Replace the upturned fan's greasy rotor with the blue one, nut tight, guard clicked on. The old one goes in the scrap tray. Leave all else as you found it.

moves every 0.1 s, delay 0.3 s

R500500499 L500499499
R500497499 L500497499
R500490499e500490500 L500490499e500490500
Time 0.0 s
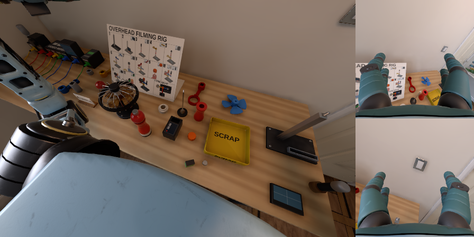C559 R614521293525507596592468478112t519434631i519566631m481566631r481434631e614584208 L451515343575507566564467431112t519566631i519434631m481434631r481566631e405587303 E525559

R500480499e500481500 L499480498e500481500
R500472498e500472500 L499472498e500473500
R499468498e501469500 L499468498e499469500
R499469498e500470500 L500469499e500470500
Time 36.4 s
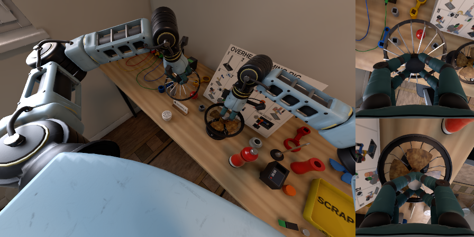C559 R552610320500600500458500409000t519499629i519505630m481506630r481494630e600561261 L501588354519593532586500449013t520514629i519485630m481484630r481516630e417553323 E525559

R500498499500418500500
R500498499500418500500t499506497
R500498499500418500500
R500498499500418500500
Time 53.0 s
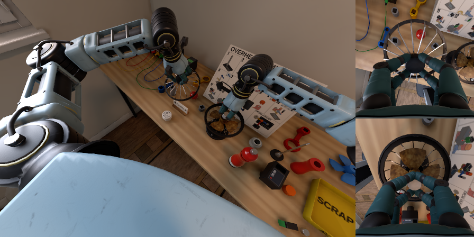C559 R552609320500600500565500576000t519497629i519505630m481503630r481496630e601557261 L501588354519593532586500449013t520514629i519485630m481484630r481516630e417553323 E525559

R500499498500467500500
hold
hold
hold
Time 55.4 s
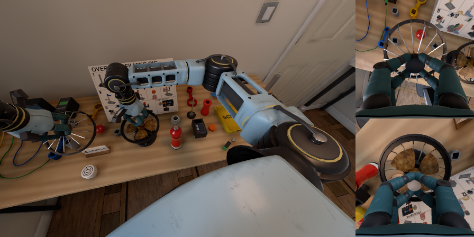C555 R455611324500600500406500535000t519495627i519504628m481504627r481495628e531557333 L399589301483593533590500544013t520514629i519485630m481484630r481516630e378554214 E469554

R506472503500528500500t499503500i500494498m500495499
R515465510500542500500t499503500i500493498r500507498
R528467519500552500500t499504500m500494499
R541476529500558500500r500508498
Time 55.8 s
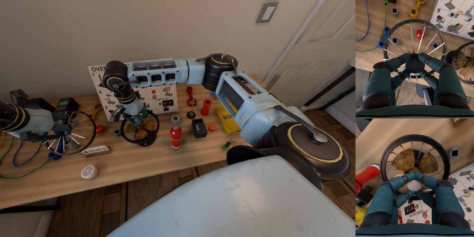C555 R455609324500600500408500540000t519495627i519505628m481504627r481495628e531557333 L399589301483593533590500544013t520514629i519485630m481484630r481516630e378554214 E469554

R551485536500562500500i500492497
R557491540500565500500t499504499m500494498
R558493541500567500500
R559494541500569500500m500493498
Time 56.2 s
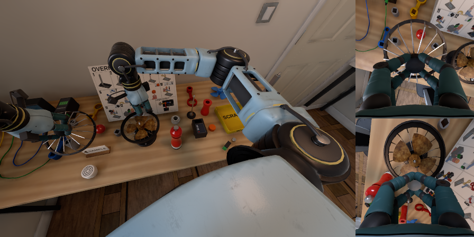C555 R464599331500600500446500584000t519496629i519505629m481504628r481495629e538553334 L399589301484593533590500544013t520514629i519485630m481484630r481516630e378554214 E469554

R558495541500570500500m500493497r500508496 L501499499
R558495541500571499500i500492496e545496491 Le500499502
R558495541500571499500t499505499i500491497m500492497r500509497
R558495542500570499500
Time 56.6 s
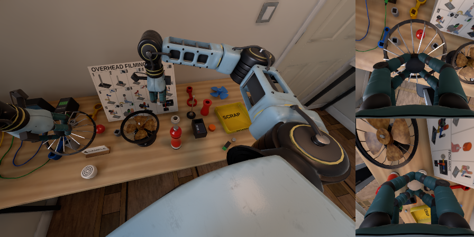C555 R479597342499600500506500600000t519496629i519505630m481504629r481495630e555552334 L399589301484593533590500544013t520514629i519485630m481484630r481516630e378554213 E469554

R558495542500569500500
R558496541500568500500
R558500541500567499500
R558505540500565499500
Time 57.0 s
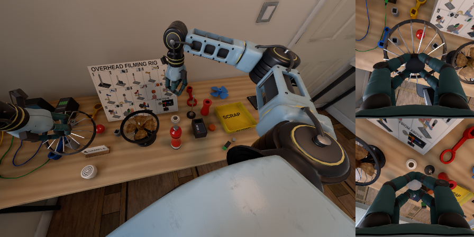C555 R497595356499600500574501567000t519497630i519505630m481504630r481495630e569551331 L399589301483593533590500544013t520514629i519485630m481484630r481516630e378553214 E469554

R556514539500562499500
R552525537501558499500
R549535534501552499500i500490495r500510495
R545543532501544499500
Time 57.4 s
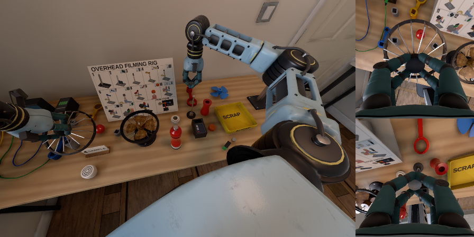C555 R517595371499600499600501491000t519497630i519505631m481504630r481496631e578551327 L399589301483593533590500544013t520514629i519485630m481484630r481516630e378553214 E469554

R542548530501535499500
R539552528501528499500e499509500
R537554526501522499500
R536555525501519499500
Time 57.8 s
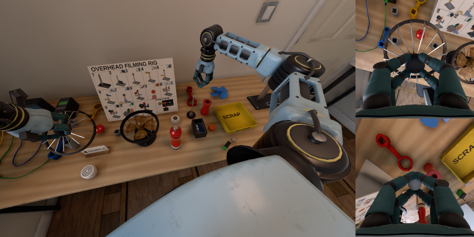C555 R533606382499600499579500439000t519497630i519505631m481504630r481496631e583554324 L399589301483593533590500544013t520514629i519485630m481484630r481516630e378553214 E469554

R531556522501517500500
R522554515501516500500
R513549509501513500500
R506541504501509499500
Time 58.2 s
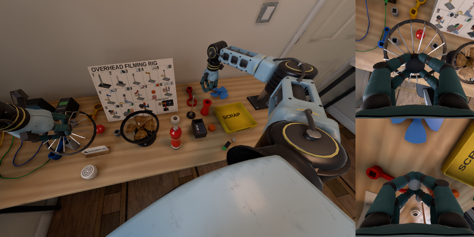C555 R543621390500600499563499422000t519497630i519505631m481504630r481496631e582558324 L399589301483593533590500544013t520514629i519485630m481484630r481516630e378553213 E469554

R502532501
R500526499
R499519498
R499512498501500500500
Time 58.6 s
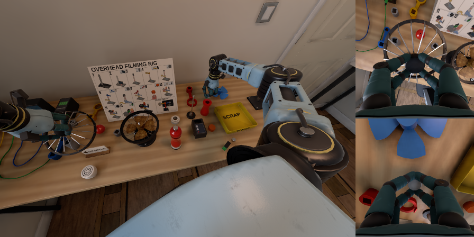C555 R549637394499600499549499413000t519497630i519505631m481504630r481496631e578563326 L399589301483593533590500544013t520514629i519485630m481484630r481516630e378553213 E469554

hold
hold
hold
hold
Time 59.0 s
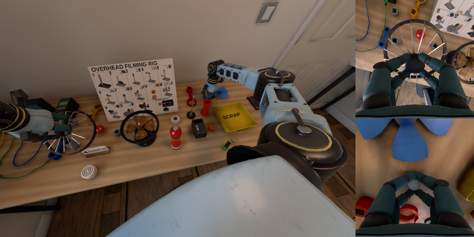C555 R549645394500600500548500412000t519497630i519505630m481504630r481496630e576566327 L399589301483593533590500544013t520514629i519485630m481484630r481516630e378553213 E469554

Rt499504499i500502500m500493497r500498500
hold
Ri500502500r500498500
Rt499502499i500502500m500495498r500498500
Rt499501499i500502500m500496498r500498500
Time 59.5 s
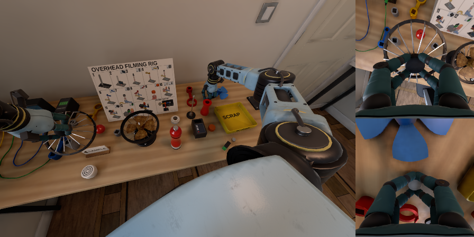C555 R549645395500600500548500412000t519497630i519506631m481504630r481495631e576566327 L399589301483593533590500544013t520514629i519485630m481484630r481516630e378554214 E469554

Rt499500500m500499500
Ri500502500r500498500
Rt499500500i500502500
hold
Ri500503501r500497501
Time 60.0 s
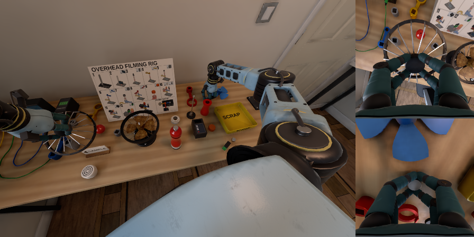C555 R549645395500600500548500412000t520499630i519510631m481502629r481492631e576566327 L399589301483593533590500544013t520514629i519485630m481484630r481516630e378554214 E469554

Rr500497501
Ri500503500r500497501
Rr500497500
Ri500502500
Ri500502500
Rt499500500i500500501m500499500r500501500
Rt500499500i500501500m500501500r500501500
Rt500496500i500502500m500504500r500498500
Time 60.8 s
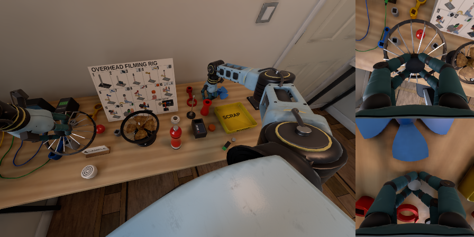C555 R549645395500600500548500412001t520498630i519516632m481502630r481486632e576566327 L399589301483593533590500544013t520514629i519485630m481484630r481516630e378553214 E469554

Rt500494500i500505499m500506500r500495500
Rt499478501i500514500m500522501r500485500
Rt498467500i500520499m500533500r500482499
Rt498471499i500518499m500530499r500481499
R500498499t499489500i500515499m500513500r500485499
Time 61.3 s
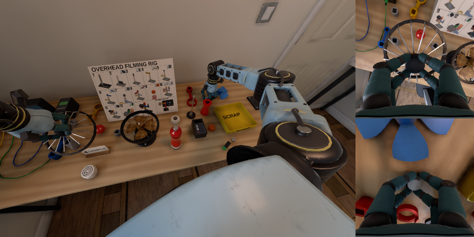C555 R549645395500600500548500412007t520495629i519518632m481505629r481485632e576566327 L399589301483593533590500544013t520514629i519485630m481484630r481516630e378554214 E469554

R500490499t500502501i500508499m500501501r500490499
R500478498501499501500i500498500r500499500
R498464497502496501500i500492501r500505501
R495453495503492502500
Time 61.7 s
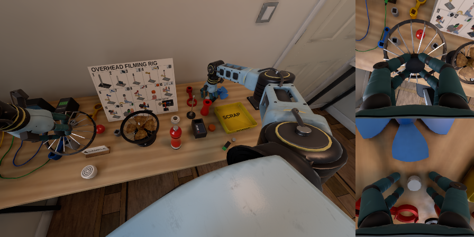C555 R549645394500600500548500412055t518464630i519535631m481534630r481468631e576566326 L399589301483593533590500544013t520514629i519485630m481484630r481516630e378553213 E469554

R488444489503487502500m500499500r500505500
R480439484504482502500i500497500
R472437479505477502500
R467438475505473502500r500501500
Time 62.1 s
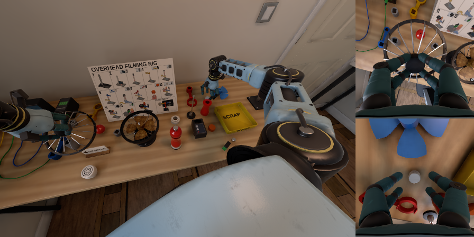C555 R549636394499600502551502414049t518469631i519534631m481532631r481466631e580562325 L399589301483593533590500544013t520514629i519485630m481484630r481516630e378553213 E469554

R462441471505470502500
R459445469505467501500
R454451466506465501500
R450457463506463501500
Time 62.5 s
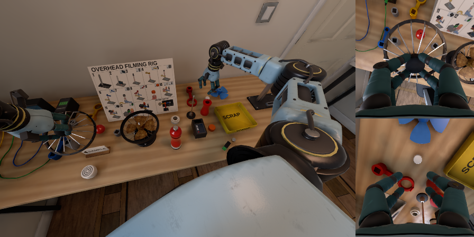C555 R541617389496600506569507428046t518469631i519531631m481531631r481469631e586557322 L399589301483593533590500544013t520514629i519485630m481484630r481516630e378553213 E469554

R446467460507462501500e492492506 Le499500501
R443478458507462500500e488493509
R440488456507461500500
R439495456507462499500
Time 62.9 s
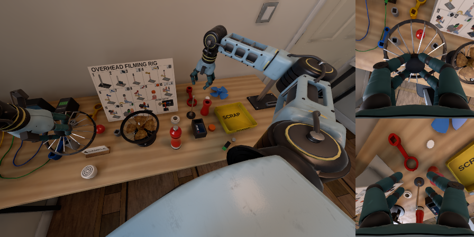C555 R527601379492599511590512458046t518469631i519531631m481531631r481469631e588554321 L399589301483593533590500544013t520514629i519485630m481484630r481516630e378553214 E469554

R438499455507462499500
R438501455508462499500
R438503455508463500500
R439503455508464500500
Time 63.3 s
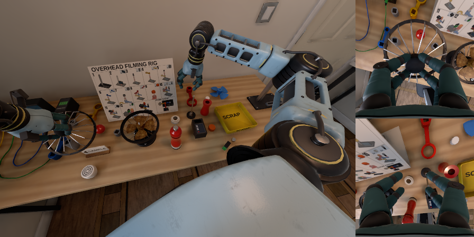C555 R509596367487598515599513499046t518469631i519531631m481531631r481469631e584552324 L399589301483593533590500544013t520514629i519485630m481484630r481516630e378553214 E469554

R439504455508466500500e459499517
R439504455508467500500e454498515
R439504456509469500500e451498514
R440504455508471500500e448500511
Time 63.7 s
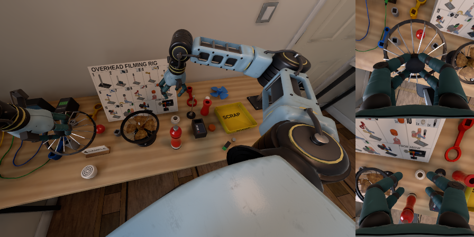C555 R489596353482597517592510539046t518469631i519531631m481531631r481469631e574553329 L399589301483593533590500544013t520514629i519485630m481484630r481516630e378553214 E469554

R440503456508475501500e445501509
R442505457506480503500
R453516465505484503500
R467527475504487503500
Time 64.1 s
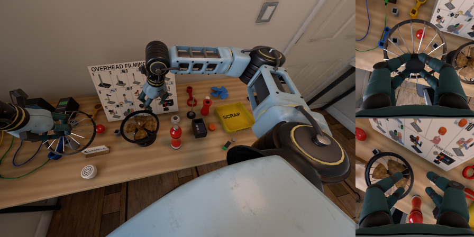C555 R470597339477595519573504569046t518469631i519531631m481531631r481469631e559552334 L399589301483593533590500544013t520514629i519485630m481484630r481516630e378553214 E469554

R483534486503491503500
R493534494
R499533498
R501529499
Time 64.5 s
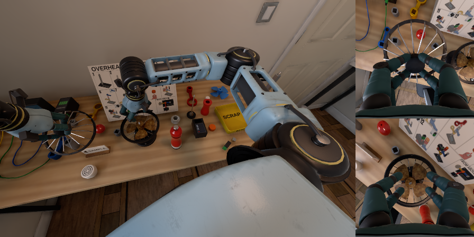C555 R455600329472594520559501581046t518469631i519531631m481531631r481469631e544554335 L399589301483593533590500544013t520514629i519485630m481484630r481516630e378553214 E469554

R501521499
hold
hold
hold
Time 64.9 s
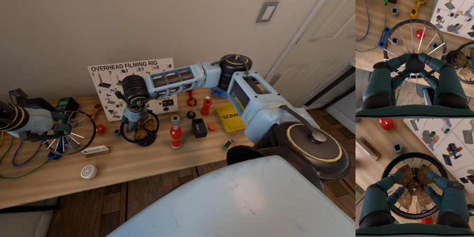C555 R452611326469593520554500584046t518469631i519531631m481531631r481469631e543558334 L399589301483593533590500544013t520514629i519485630m481484630r481516630e378553214 E469554

hold
hold
Rm500489501r500510501
Rm500492502r500508502
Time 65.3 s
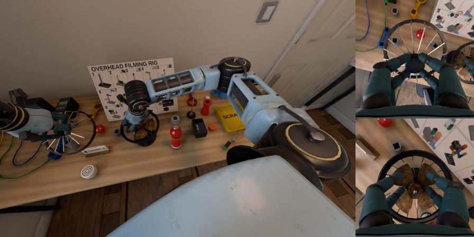C555 R452615326468593520554500584046t518469631i519531631m481531631r481469631e543560334 L399589301483593533590500544013t520514629i519485630m481484630r481516630e378553214 E469554

Rm500491502r500508502
Rm500490500r500510501
Rm500488499r500511500
Rm500487498r500512499
Rr500514497
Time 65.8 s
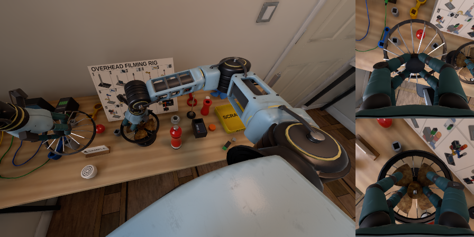C555 R452615326468593520554500584046t518469631i519531631m481524633r481477633e543560334 L399589301483593533590500544013t520514629i519485630m481484630r481516630e378553214 E469554

R501500500
Rm500487497
Rr500513497
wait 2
R501488499
R501476499
R501463499500501500500
R503455500500503500500
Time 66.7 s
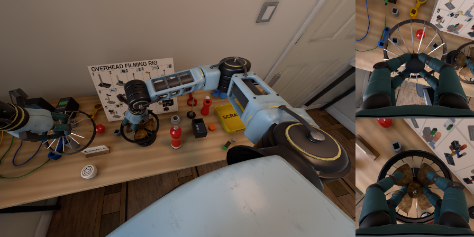C555 R452615326468593520554500584046t518469631i519531631m481523634r481478634e543560334 L399589301483593533590500544013t520514629i519485630m481484630r481516630e378553214 E469554

R514453502500508500500
R527454506500513500500
R545461510500516500500
R558469513500518500500
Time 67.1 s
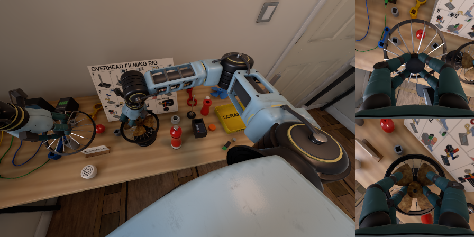C555 R452606326469593520555500584046t518469631i519531631m481522634r481478635e543556335 L399589301483593533590500544013t520514629i519485630m481484630r481516630e378553214 E469554

R567475515500518500500
R570479516500519499500
R572484517500519499500
R572489517500519499500
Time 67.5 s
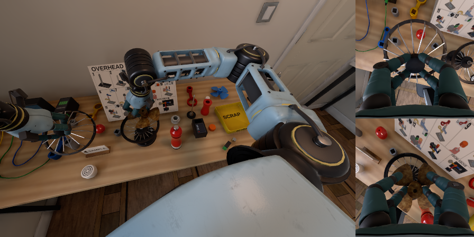C555 R463593329471593525567501575046t518469631i519531631m481522634r481478635e552551335 L399589301484593533590500544013t520514629i519485630m481484630r481516630e378553214 E469554

R573495517500519499500
R574498517500519499500
R574500517500519499500
R574501517500519499500
